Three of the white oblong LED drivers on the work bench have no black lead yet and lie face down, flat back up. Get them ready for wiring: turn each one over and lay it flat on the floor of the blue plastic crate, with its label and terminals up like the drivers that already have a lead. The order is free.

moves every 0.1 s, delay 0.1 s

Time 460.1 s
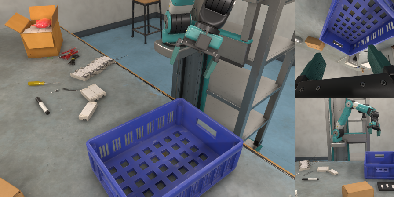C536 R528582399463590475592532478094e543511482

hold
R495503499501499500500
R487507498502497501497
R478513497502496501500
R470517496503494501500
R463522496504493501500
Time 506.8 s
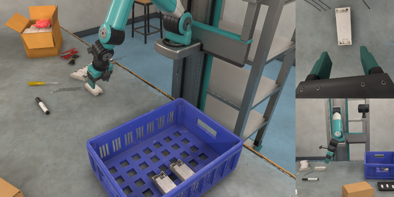C536 R442642478474591533575497567065e487529480

R489513514500505504500
R495507508500503502500
hold
hold
hold
hold
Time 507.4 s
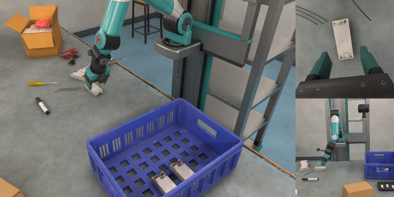C536 R439645482473590534578500563065e483532480

R496506504
R493512507501500501500
R493518507
R495520506501501501500
R497518504
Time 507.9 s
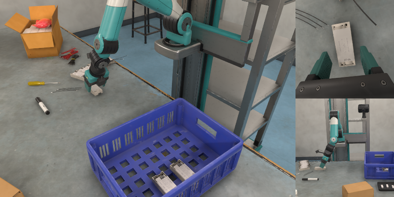C536 R436652485472589536578500562065e479538479

R499512501
R500506500
R500502500
hold
R500500500500500500460
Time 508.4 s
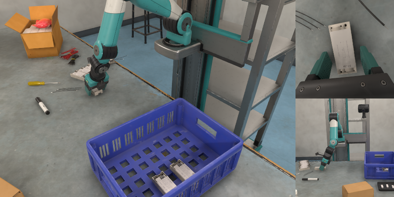C536 R436656486472589536579500562065e477540478

R500500500500500500460
R500500500500500500460
R500500500500500500460
hold
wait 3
R500489500
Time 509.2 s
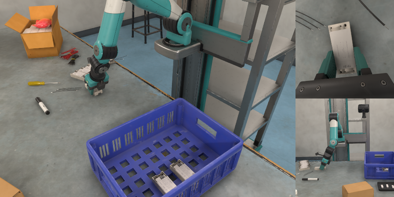C536 R436656486472589536579500562040e477540478

R501476499499500499500
R503463499498499498500
R505458498497499496500
R509462496493500493500
R514469494490500489500
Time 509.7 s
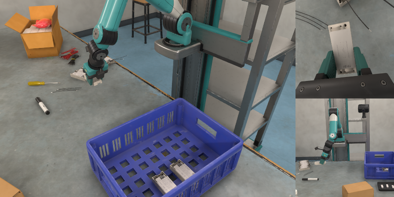C536 R438638484477592530578499563040e485526486

R517482494488499487500
R518495492487499487500
R517501492486499487500
R517501493486499487500
R517502493486499486500
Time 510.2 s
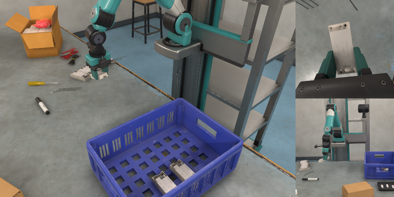C536 R448634481499600507576496565040e487519497

R517502492486499486500
R517502492486499487500
R517502493486499487500
R517502493486499487500
R517501493486499487500
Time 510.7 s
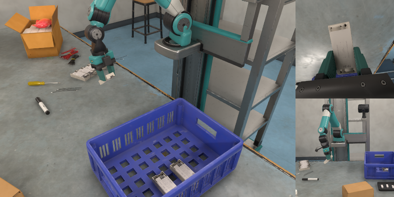C536 R457635477523596482574495567040e481521505

R517501493486499487500
R517502493485499487500
R517502492485499487500
R517502493485499487500
R517502493486499487500
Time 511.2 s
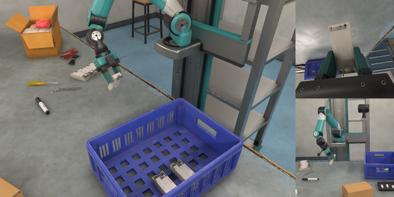C536 R466635473544580459571497570040e472528511

R517502493486500487500
R518503492486500487500
R518504493486500488500
R517505494487499489500
R515505495489499491500
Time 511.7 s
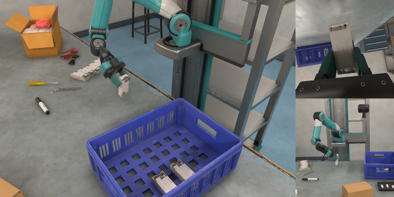C536 R475637469559556443570499571040e461540515

R511505496491500493500
R508503497494500495500
R504502498497500497500
hold
hold
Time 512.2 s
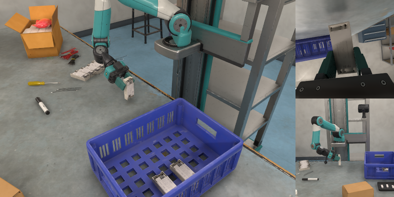C536 R479639467564545438570500572040e457548516

hold
R501505500
R501510501
R500510500
R500507500
R500504500
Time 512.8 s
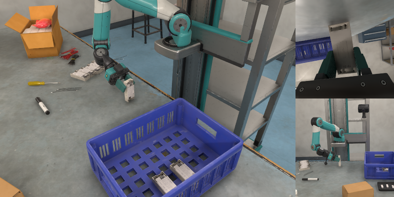C536 R479642467564545438570500572040e455551515

R500502500500500500524
hold
hold
R500499500
hold
